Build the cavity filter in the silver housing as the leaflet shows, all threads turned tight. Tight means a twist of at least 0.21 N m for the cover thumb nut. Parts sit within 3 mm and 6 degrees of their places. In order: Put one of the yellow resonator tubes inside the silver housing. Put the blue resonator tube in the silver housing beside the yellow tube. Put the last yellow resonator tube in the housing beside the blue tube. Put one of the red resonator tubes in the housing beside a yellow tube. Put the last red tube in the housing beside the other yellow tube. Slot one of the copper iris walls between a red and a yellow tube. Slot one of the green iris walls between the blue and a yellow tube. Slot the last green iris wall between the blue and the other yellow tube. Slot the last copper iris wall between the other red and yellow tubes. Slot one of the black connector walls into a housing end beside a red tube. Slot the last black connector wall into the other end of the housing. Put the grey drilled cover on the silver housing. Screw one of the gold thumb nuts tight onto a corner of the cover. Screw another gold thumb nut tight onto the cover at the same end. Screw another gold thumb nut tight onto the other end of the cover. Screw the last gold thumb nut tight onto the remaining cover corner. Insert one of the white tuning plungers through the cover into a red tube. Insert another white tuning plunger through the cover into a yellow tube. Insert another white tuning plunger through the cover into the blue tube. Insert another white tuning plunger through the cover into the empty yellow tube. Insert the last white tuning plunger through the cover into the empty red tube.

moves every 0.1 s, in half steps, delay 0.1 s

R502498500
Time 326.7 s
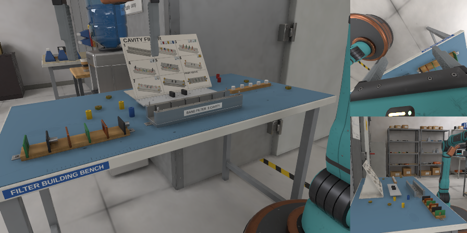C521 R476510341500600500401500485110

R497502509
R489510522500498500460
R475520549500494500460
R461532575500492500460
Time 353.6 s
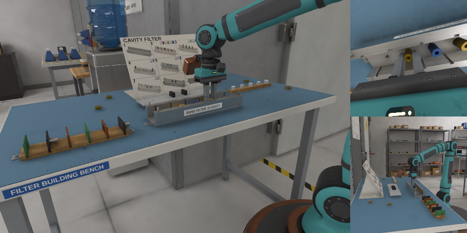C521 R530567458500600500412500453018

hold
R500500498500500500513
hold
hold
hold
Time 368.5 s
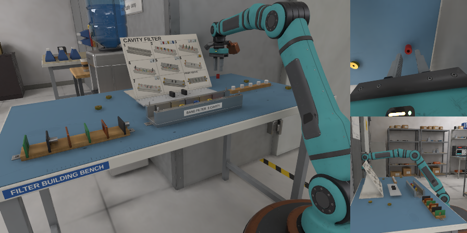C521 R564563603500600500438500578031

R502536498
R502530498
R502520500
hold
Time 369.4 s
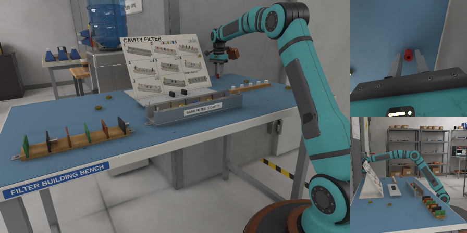C521 R564571603500600500438500578031

R502496498
R501488496
R501470494
R502450475
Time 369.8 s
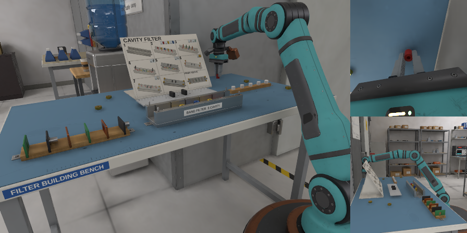C521 R564571603500600500438500578018

R503434445
R504434410500498500500
R504444386500492500500
R500462374500484500500
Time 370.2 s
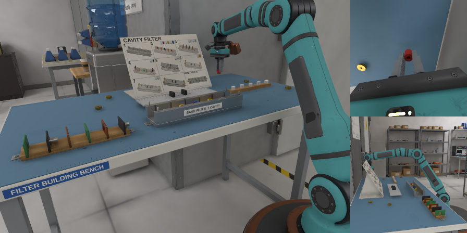C521 R564561595500600500438500578018

R491472370500476500500
R479476370500470500500
R467476372500468500500
R459478373500468500500
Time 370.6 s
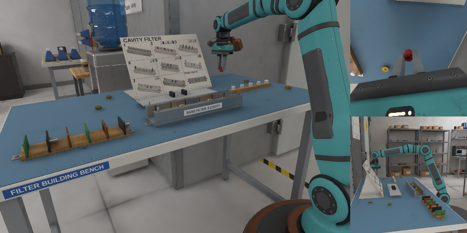C521 R563555572500600500428500569018

R454478376498468500500
R450478378498470500500
R446476381498470500500
R444476381500470502500
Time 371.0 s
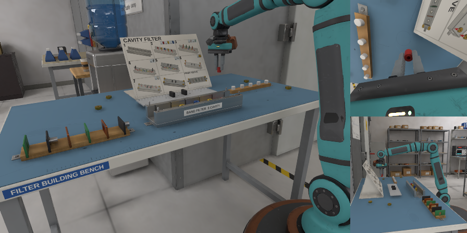C521 R555552550501600500416500554018

R442476380500468502500
R441476382500468502500
R439476382498468500500
R439478384498470500500
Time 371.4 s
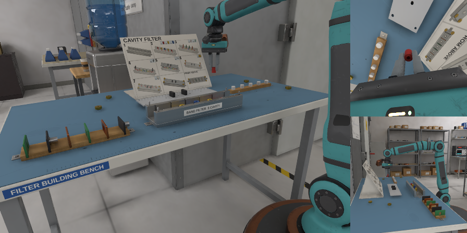C521 R544548528500600501407500536018

R437478385498470500500
R437478385498468502500
R435476385498468502500
R435476385498468502500
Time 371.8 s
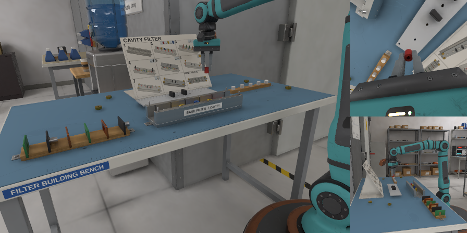C521 R532544507500600500401500517018

R435478385500470500500
R435480385500470500500
R433482385498470500500
R433484385498468502500
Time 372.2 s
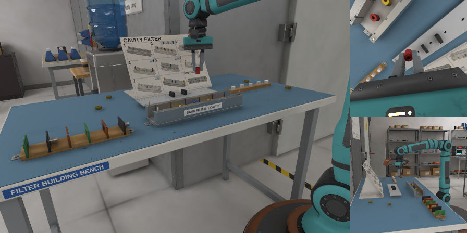C521 R521541487501600501400501497018

R433490385498468502500
R433496383498468502500
R433504383498470500500
R435516385498470500500
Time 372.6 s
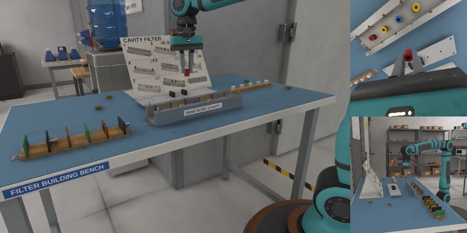C521 R508539466500600501403500477018

R436528389498470500500
R441546398498472502500
R447566411498476502500
R461578433498484502500
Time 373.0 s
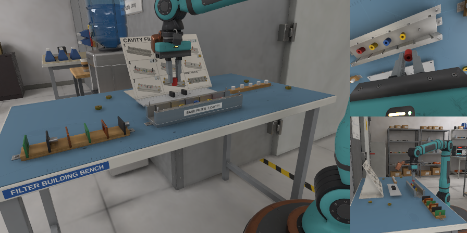C521 R497544446501600500409501459018

R475580457
R488568478
R496550490500500500500
R499530494
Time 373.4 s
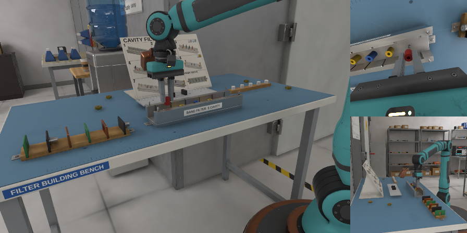C521 R491558437500600500412500453018

R500514498
hold
hold
hold
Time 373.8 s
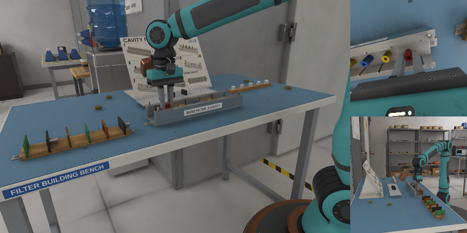C521 R491563437500600500412500453018

hold
R502500498
R502504498
R502508498
R502510498
R502510498
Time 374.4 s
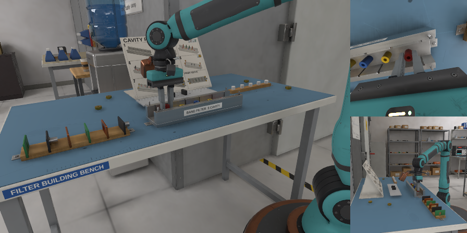C521 R491564436500600500412500453018

R502510498
R502508500
R502508500
R502508500
